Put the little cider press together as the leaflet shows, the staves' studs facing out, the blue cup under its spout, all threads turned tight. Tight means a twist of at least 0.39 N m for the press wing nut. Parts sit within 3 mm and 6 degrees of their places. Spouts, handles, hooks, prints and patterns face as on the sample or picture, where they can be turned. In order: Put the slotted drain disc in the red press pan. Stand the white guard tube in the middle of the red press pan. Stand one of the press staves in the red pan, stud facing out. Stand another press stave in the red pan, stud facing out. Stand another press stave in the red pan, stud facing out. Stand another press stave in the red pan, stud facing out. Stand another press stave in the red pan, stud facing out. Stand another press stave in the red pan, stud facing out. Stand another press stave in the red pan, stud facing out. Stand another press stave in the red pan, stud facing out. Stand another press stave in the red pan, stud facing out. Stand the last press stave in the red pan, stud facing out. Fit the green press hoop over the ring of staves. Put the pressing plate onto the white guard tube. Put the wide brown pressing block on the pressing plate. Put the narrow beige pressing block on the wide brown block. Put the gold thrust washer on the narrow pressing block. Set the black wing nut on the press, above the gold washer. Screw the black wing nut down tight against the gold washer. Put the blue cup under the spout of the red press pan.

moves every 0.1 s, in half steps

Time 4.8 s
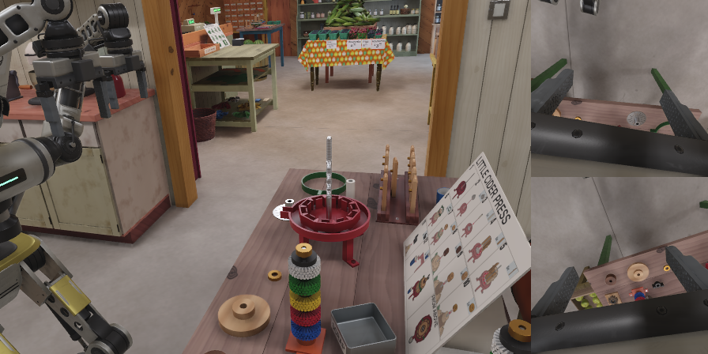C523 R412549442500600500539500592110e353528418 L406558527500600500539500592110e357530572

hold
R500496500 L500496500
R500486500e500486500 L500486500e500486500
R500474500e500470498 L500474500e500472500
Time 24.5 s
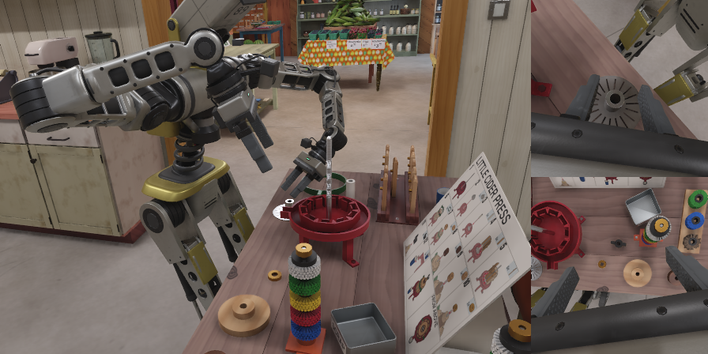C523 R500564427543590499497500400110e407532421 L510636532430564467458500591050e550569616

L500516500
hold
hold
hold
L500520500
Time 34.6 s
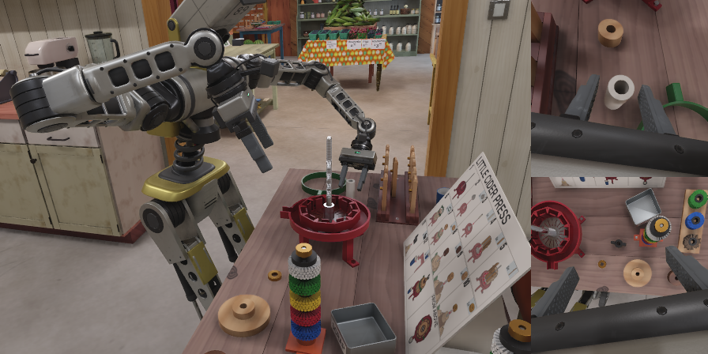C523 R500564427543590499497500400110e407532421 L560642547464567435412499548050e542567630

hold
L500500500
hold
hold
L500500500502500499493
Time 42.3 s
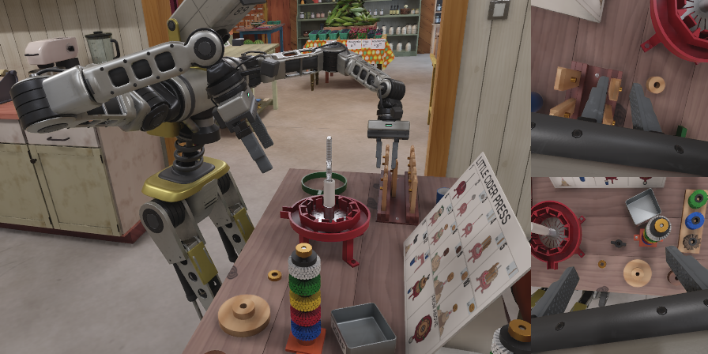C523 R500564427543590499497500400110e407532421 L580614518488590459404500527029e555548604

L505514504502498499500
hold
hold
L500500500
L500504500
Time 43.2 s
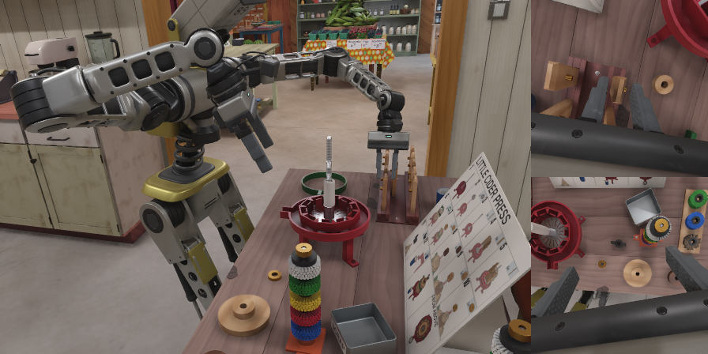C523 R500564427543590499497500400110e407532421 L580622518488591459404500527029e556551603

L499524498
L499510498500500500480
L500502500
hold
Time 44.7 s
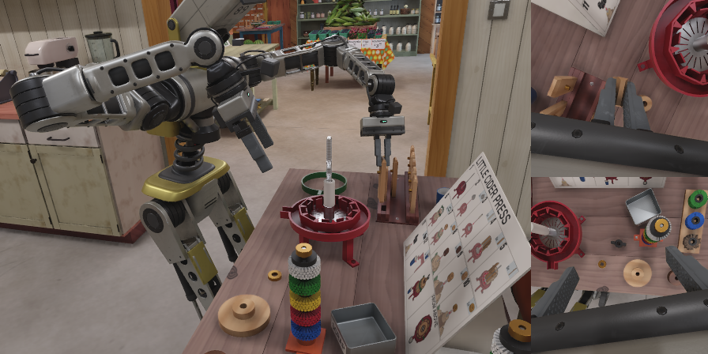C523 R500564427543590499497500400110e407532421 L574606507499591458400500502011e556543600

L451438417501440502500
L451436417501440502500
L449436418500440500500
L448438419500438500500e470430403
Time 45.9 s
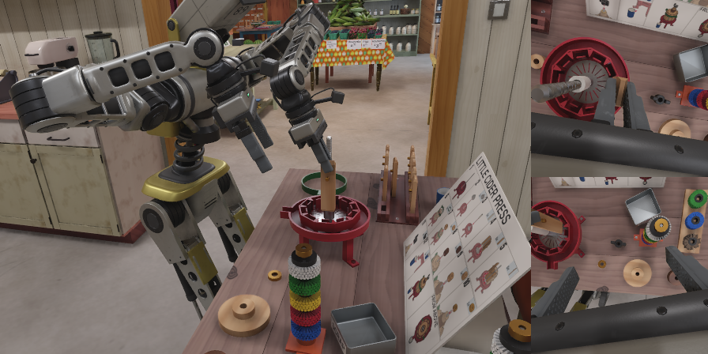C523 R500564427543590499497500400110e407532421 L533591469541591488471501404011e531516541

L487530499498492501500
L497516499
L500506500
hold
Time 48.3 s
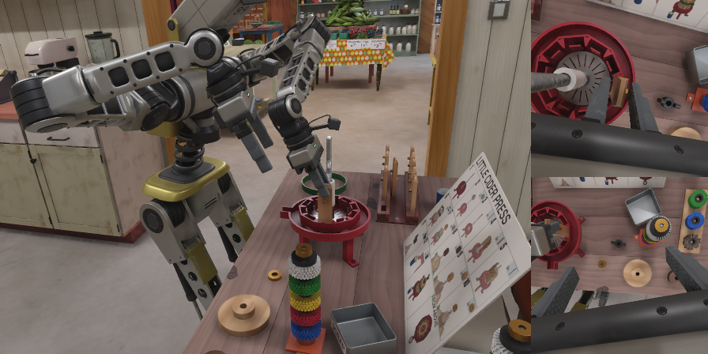C523 R500564427543590499497500400110e407532421 L532605469541591489473500404024e530523536

L494488502
L492476503
L497456502500506500500
L510438501501516502504
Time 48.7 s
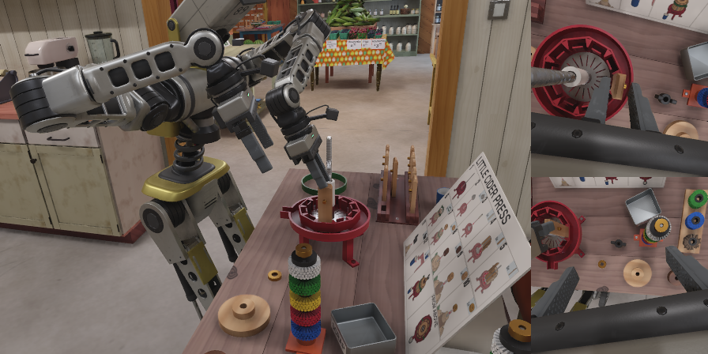C523 R500564427543590499497500400110e407532421 L531598469540591487469501405024e530520538

L543434496501532502500
L574440493500546500500
L592456502498556501500
L592476517500564500500e559514581
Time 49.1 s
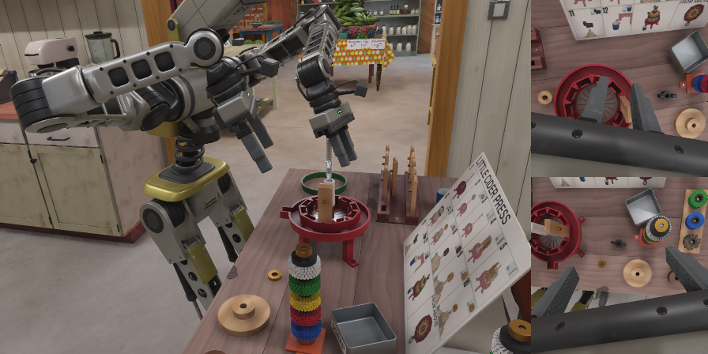C523 R500564427543590499497500400110e407532421 L548586470532591474437500422028e539518551

L587498534500566500500e559526588
L582516549500564500500e555540593
L580530560500560500500
L577538564500556500500
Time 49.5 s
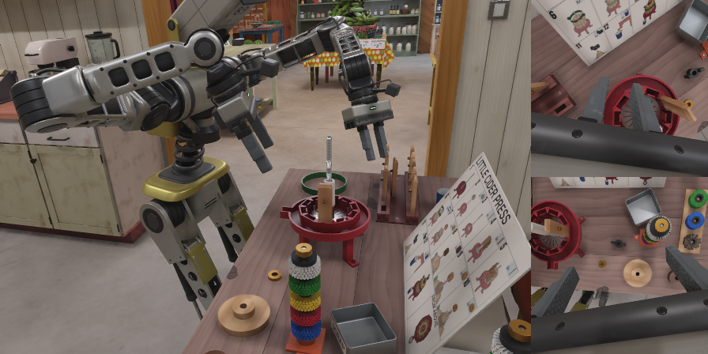C523 R500564427543590499497500400110e407532421 L566590481517591462409499459028e551526571

L575542568499552498500
L576546570499548498500
L575548571502544499500
L575548571502544499500
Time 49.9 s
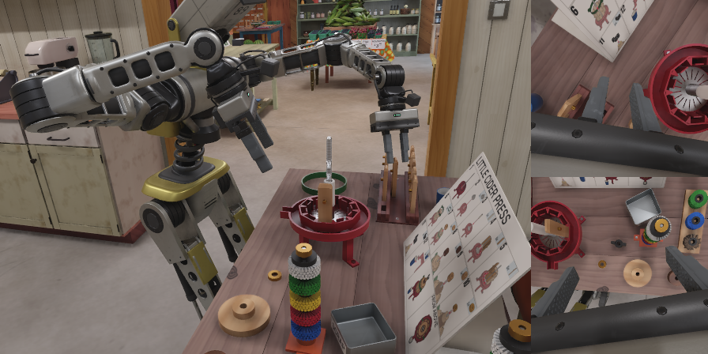C523 R500564427543590499497500400110e407532421 L583601497502591458400500493028e557540586

L572546570500544500500
L570544567500542500500
L559542557499536498500
L545538544501528497500
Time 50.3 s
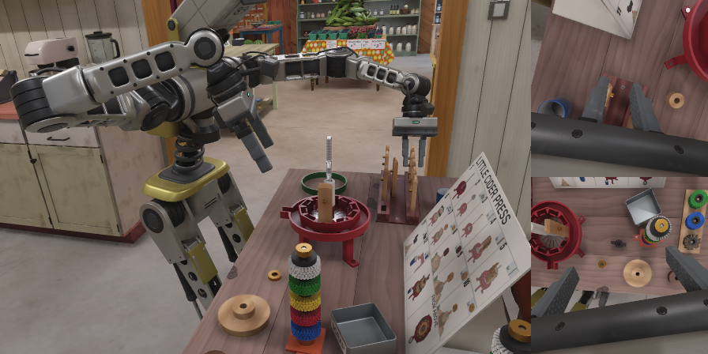C523 R500564427543590499497500400110e407532421 L597610510490590459402499522028e558550589

L527532528502516499500
L512526511500508500500
L504516502
hold
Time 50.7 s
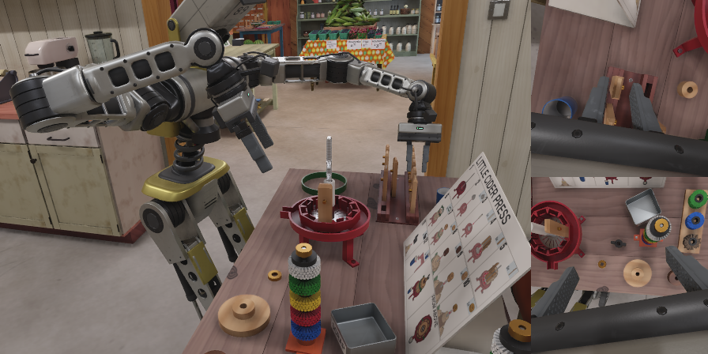C523 R500564427543590499497500400110e407532421 L600615513488590459404500528028e558554588

hold
L499518498
L499536498
L499544498502500499500
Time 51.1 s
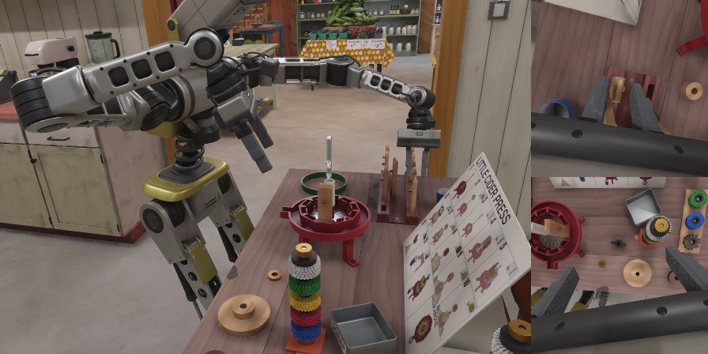C523 R500564427543590499497500400110e407532421 L599620513488591459404500528028e558556587

L500538500
L500524500
L500510500500500500481
hold
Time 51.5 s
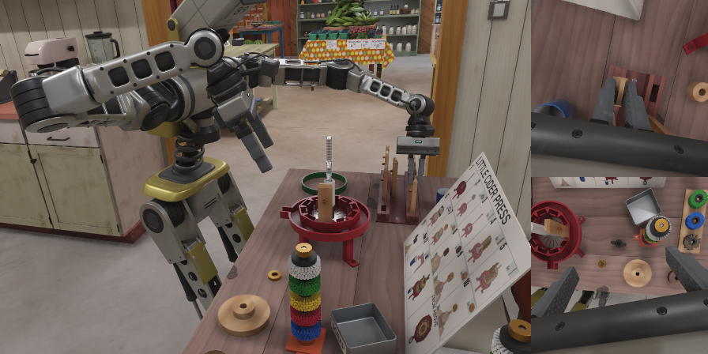C523 R500564427543590499497500400110e407532421 L599624513488591460404500527011e558559586

hold
L500500500500500500497
hold
L500500500500500500497
L500498500
L500486500
L499470498500498500500e500478507
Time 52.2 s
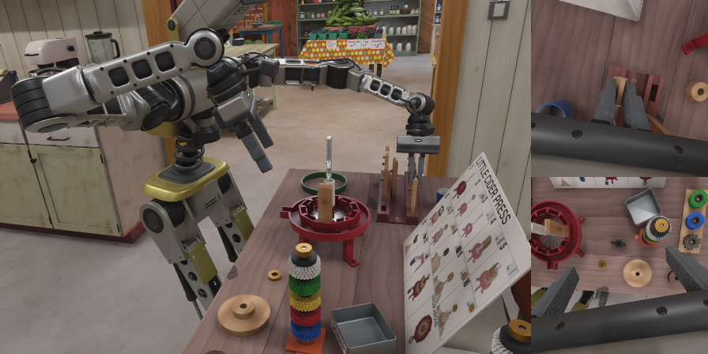C523 R500564427543590499497500400110e407532421 L599622513489591460404500527011e558558586

L495450492500492500500e500468512
L487436480500482500500e501462516
L471444459500460500500e499454513
L458460439500440500500
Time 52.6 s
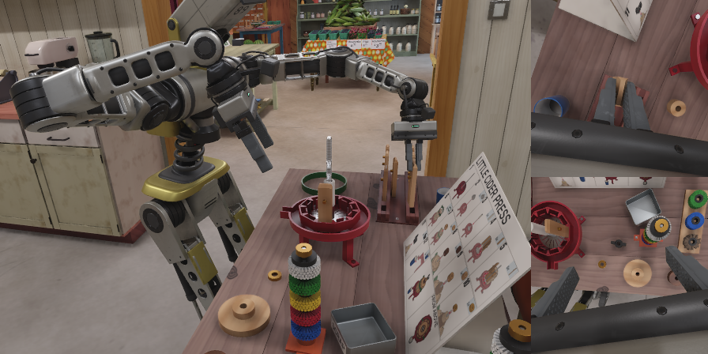C523 R500564427543590499497500400110e407532421 L595611506498591459400500505011e558550589

L453468431500432500500
L453466431498430501500
L453468435498430501500
L453468435498430501500
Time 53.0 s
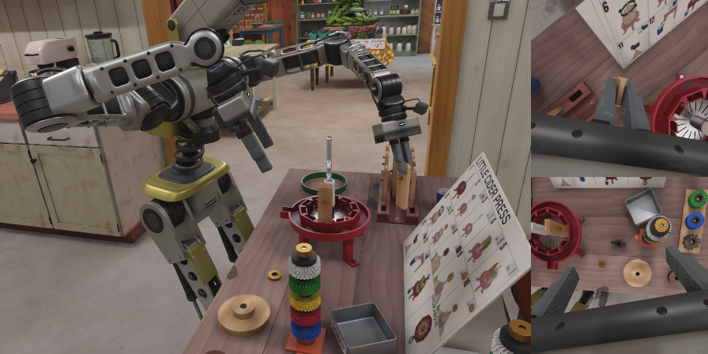C523 R500564427543590499497500400110e407532421 L584604491519591463411500455011e556538581

L450468434500428500500
L449468436500426500500
L447466437500426500500
L445468440500426500500
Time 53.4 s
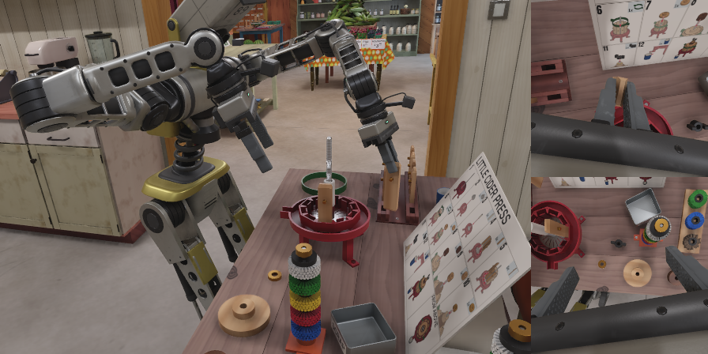C523 R500564427543591499497500400110e407532421 L573597477536591479448501415011e549528561

L438474445498426501500e438476397
L432478454497428499500e434486402
L423484466499428498500
L414492477500428500500
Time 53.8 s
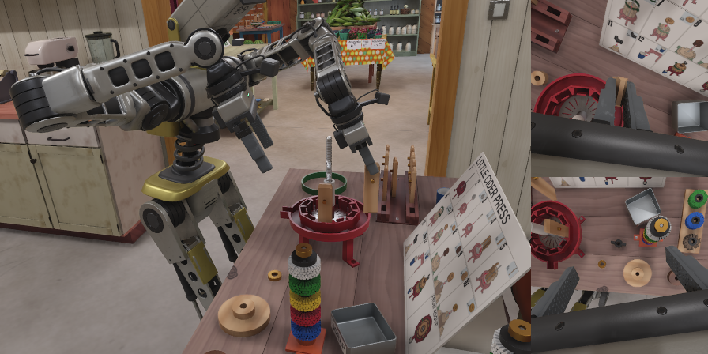C523 R500564427543591499497500400110e407532421 L557592468543590501501501400011e535525540

L418498487500436500500
L427504497500448500500
L449510509498466501500e487512484
L474514519498486501500e513508506
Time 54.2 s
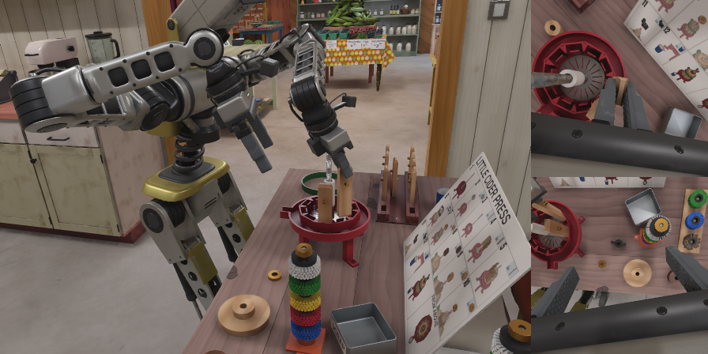C523 R500564427543590499497500400110e407532421 L543594468540591514534500406011e526528530

L492510517500496500500e514502510
hold
hold
hold
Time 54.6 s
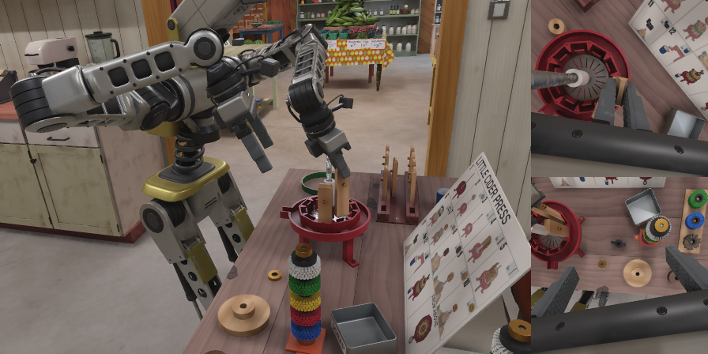C523 R500564427543590499497500400110e407532421 L542594470540590515534500406011e528528531

L500506500
L500514500
L500516500
L500516500
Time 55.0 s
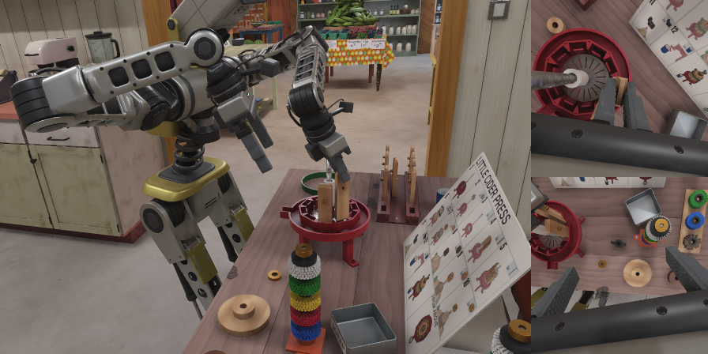C523 R500564427543590499497500400110e407532421 L542597470540591515534500406011e528529531

L498516501
L498514501
L500508500
hold
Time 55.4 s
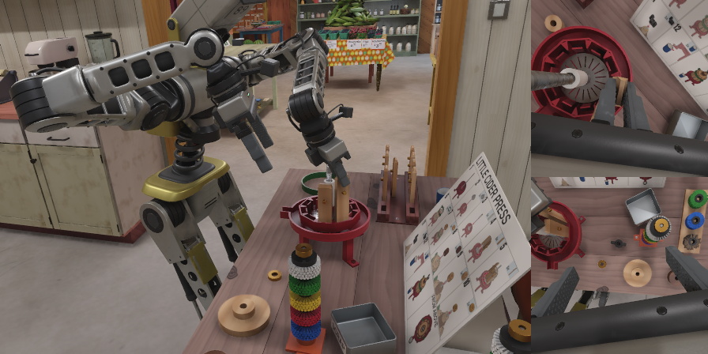C523 R500564427543590499497500400110e407532421 L542600470540590515534500406011e528531531

hold
L500508500
L500518500
L500522500
L500522500
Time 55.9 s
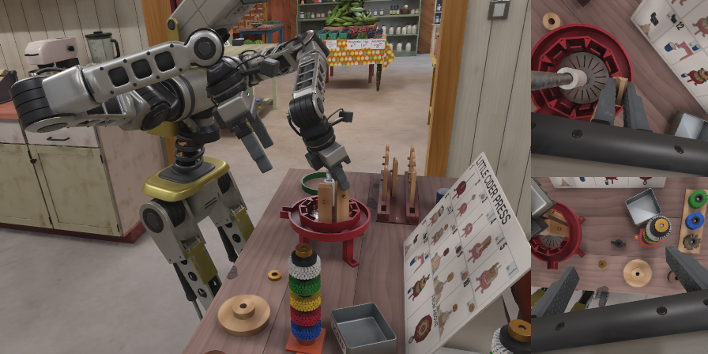C523 R500564427543590499497500400110e407532421 L542603470540591515534500406011e528532530

L500516500
L500508500
L500504500
L500504500500500500513
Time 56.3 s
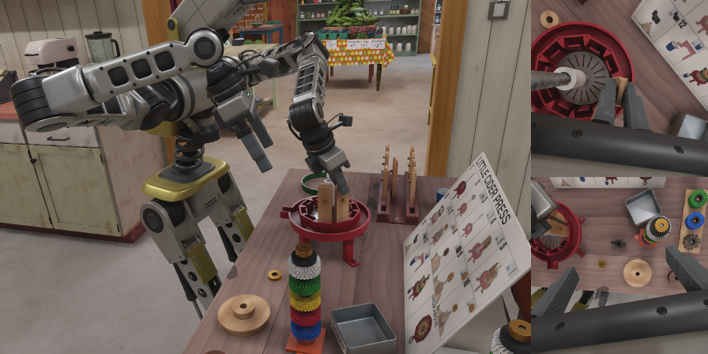C523 R500564427543590499497500400110e407532421 L542605470540590515534500406011e529533530

hold
hold
hold
L500498500
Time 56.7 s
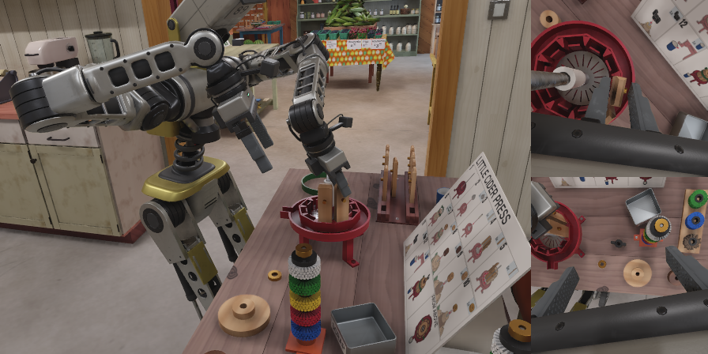C523 R500564427543590499497500400110e407532421 L542605470540590515534500406024e529534530

L494488499
L493476497498498501500
L505464497500494500500
L528458499500486500504
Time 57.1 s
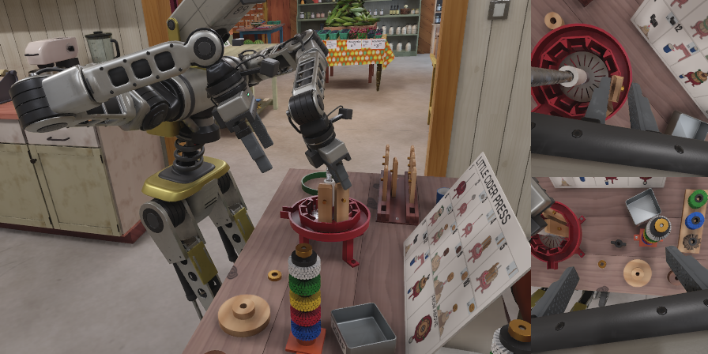C523 R500564427543590499497500400110e407532421 L543599469539590516538500407024e528532530

L563472505500478500500
L595490515500470500500
L605506537500464500500
L596512560500462500500
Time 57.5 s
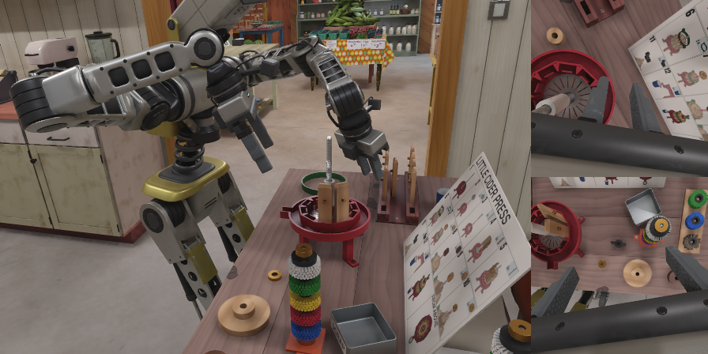C523 R500564426543590499497500400110e407532421 L563598475534591525559500419028e530536531

L577518581500462500500
L559522598500464500500
L545524607500466500500
L536524610500466500500
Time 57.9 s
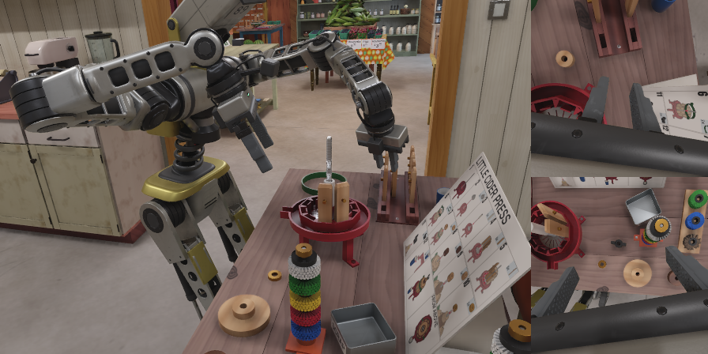C523 R500564427543590499497500400110e407532421 L575603497526591533579500438028e542535544

L529524610502466499500
L529524610502466499500
L529526610500466500500
L528526606500468500500e525494575
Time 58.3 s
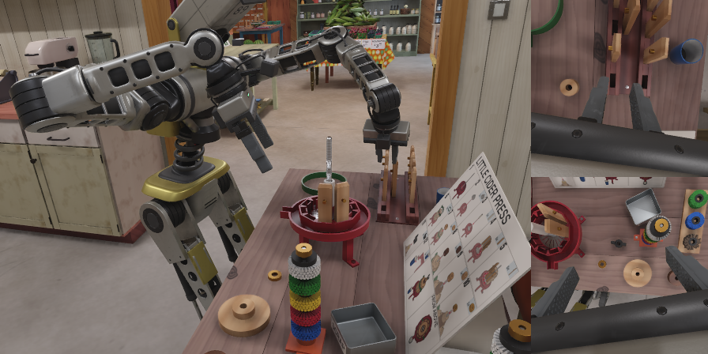C523 R500564427543590499497500400110e407532421 L581608518518591538591500458028e551533562

L523524590500474500500e518500565
L517522570500480500500e518520557
L512524545501486502500
L506524520
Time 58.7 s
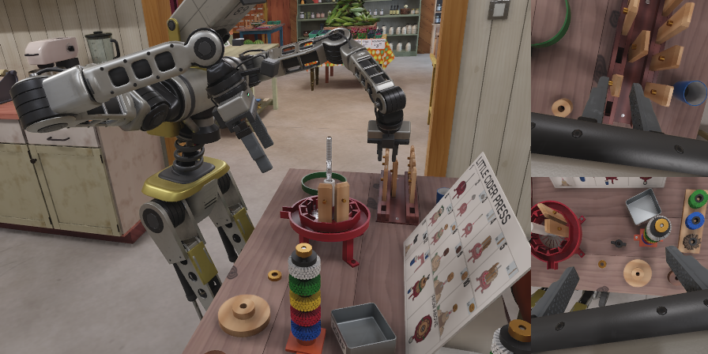C523 R500564427543590499497500400110e407532421 L585614535511591541596500473028e555536575

L502514506
L500504500
hold
hold
L502518499
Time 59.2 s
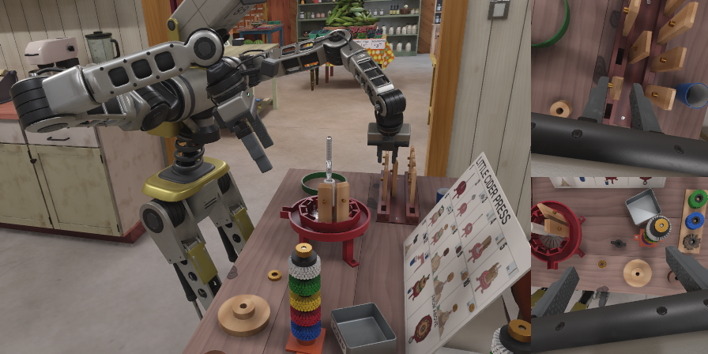C523 R500564427543590499497500400110e407532421 L585615535511591541596500473028e555537575

L502536499
L500544500
L500540500
L500526500
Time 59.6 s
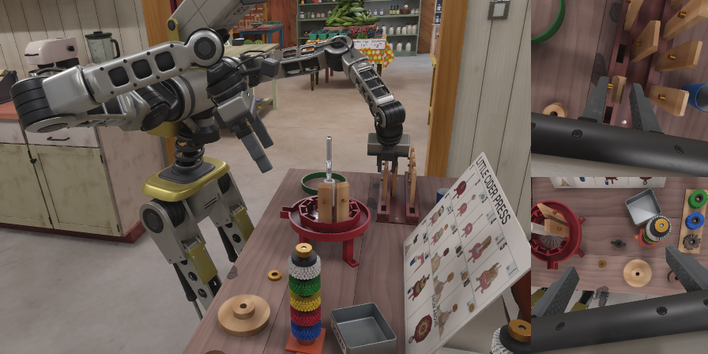C523 R500564427543590499497500400110e407532421 L585622535511591541596501473028e556541573

L500510500499502498481
hold
L500500500500500500500
L500500500500500500497
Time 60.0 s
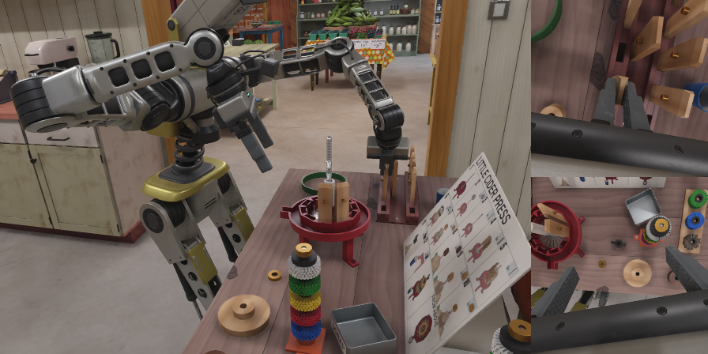C523 R500564427543590499497500400110e407532421 L585625535512591541596500473011e556542573

L500500500500500500497
L500500500500500500497
L500498500
L498486501
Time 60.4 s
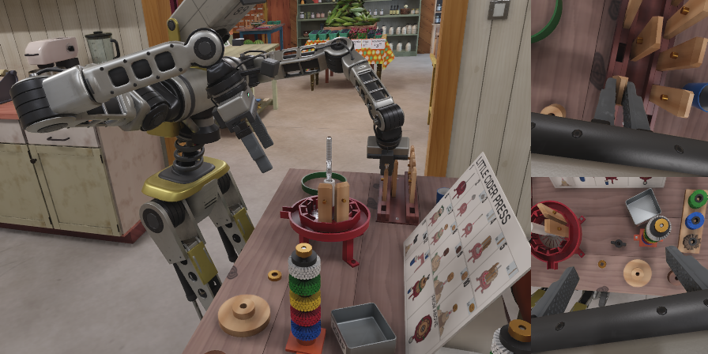C523 R500564427543590499497500400110e407532421 L585624535512591541596500472011e556542573

L500470500
L500452496500506500500
L497442488500518500500
L492452477500538500500
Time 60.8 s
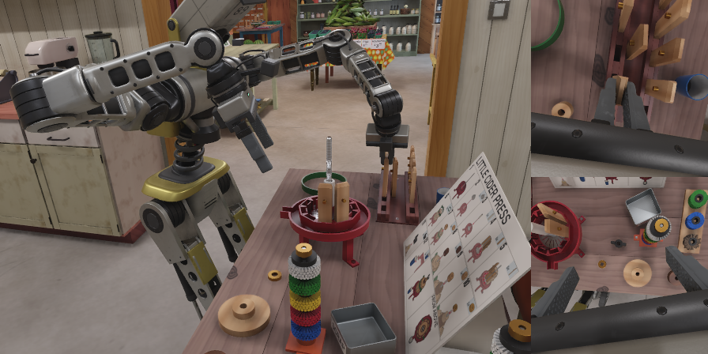C523 R500564427543590499497500400110e407532421 L585614533516591539593500463011e555537575

L487470465501558502500
L486480459501566502500
L485482455500568500500
L485482455500570500500
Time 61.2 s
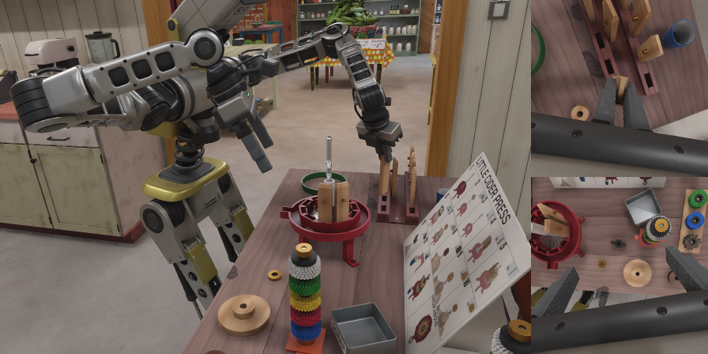C523 R500564427543590499497500400110e407532421 L581609524533591527563500422011e554532575

L485480455500570500500
L482480454500568500500e494478506
L482480454500568500500
L480480454500570500500
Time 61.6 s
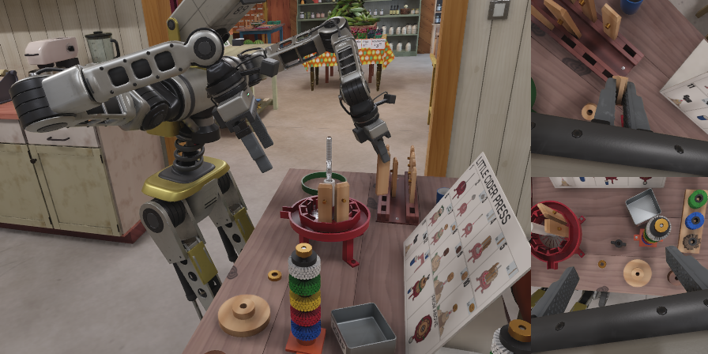C523 R500564427543590499497500400110e407532421 L577605514542591507515501401011e553528576

L480480454498570501500
L480480454498568501500
L478480455500568500500
L478480455500570500500e499496513
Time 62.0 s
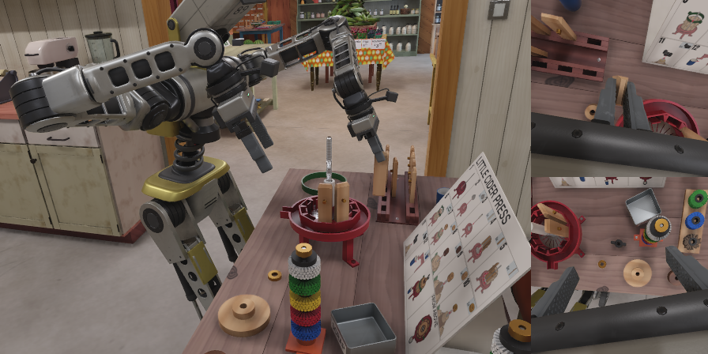C523 R500564427543590499497500400110e407532421 L573600504539591484462500407011e553527580

L475480454500570500500e499498510
L476480456500570500500e503504508
L474480457500570500500
L473482458500570500500
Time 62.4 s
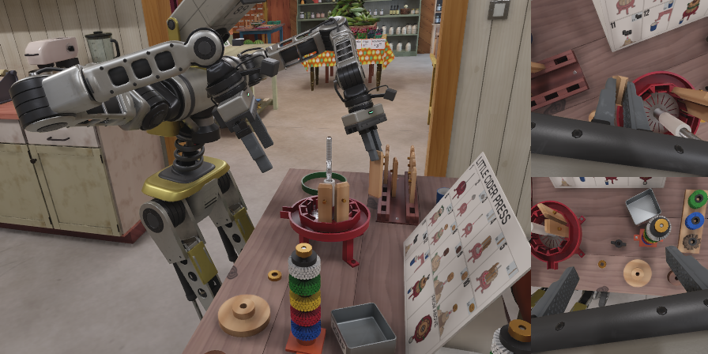C523 R500564427543590499497500400110e407532421 L568596495528591468424500434011e553527582

L472484456500570500500
L472486456500570500500
L472488456500570500500
L471492459500570500500
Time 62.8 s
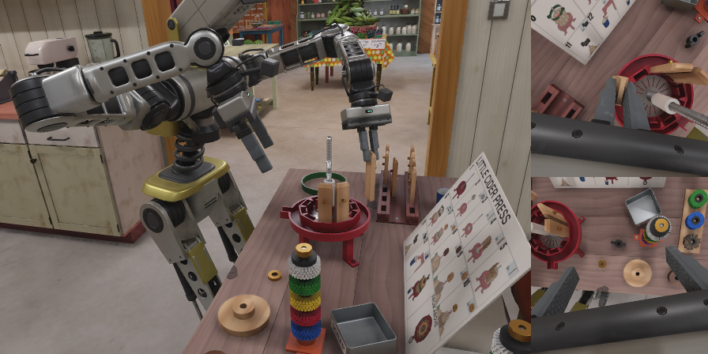C523 R500564427543590499497500400110e407532421 L561593485507591459402500482011e555533579

L471494459500570500500
L471498459500570500500
L469500460499568498500
L470502469499560498500
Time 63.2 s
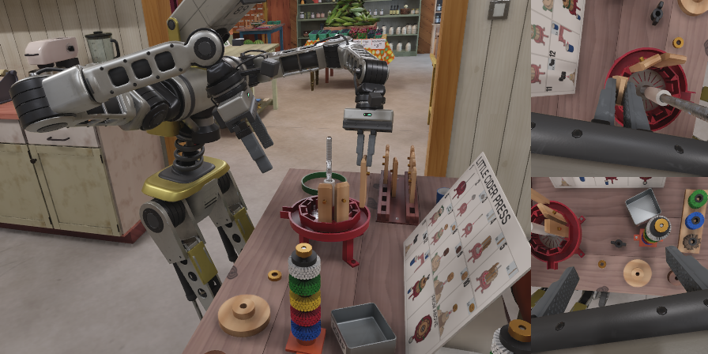C523 R500564427543590499497500400110e407532421 L554592475483591461408500539011e555540570

L473504477500548500500
L474510493500530500500
L478512507
L489508509
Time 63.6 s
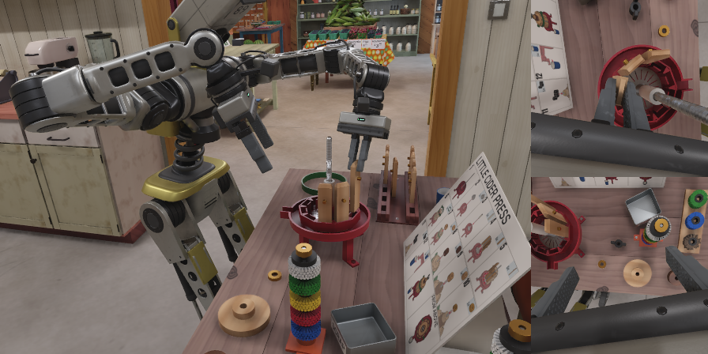C523 R500564427543590499497500400110e407532421 L549594474477591465417500555011e554543565

L496504505500500500500
hold
hold
L500504500
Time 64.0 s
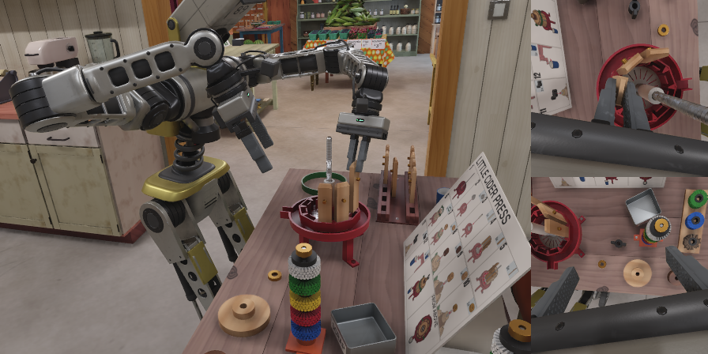C523 R500564427543590499497500400110e407532421 L549595475477591465417500555011e554543566

L499512498
L499516498
L500516500
L500514500
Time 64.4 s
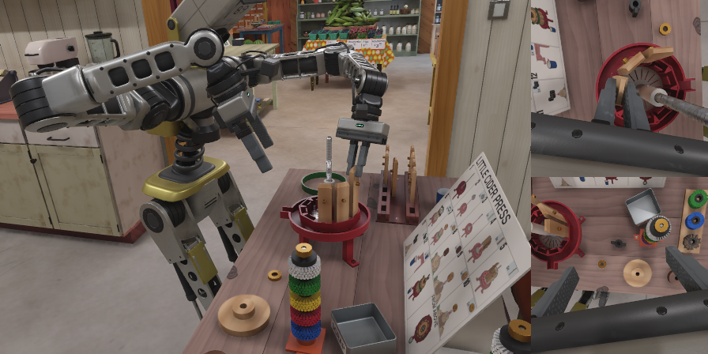C523 R500564427543590499497500400110e407532421 L549598475476591465417500555011e554544565

L500512500
L500508500
L500504500
hold
hold
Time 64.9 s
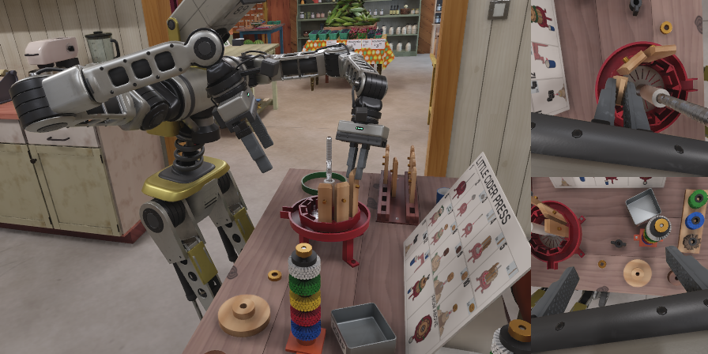C523 R500564427543590499497500400110e407532421 L549600475477591465417500555011e555545565

L500510500
L500518500
L500522500
L500520500e500504500
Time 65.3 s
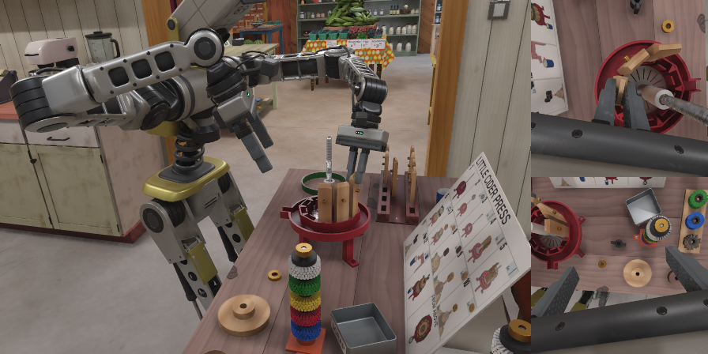C523 R500564427543590499497500400110e407532421 L549603475477591465417500555011e555547565

L500516500
L500508500
hold
L500502500500502500513
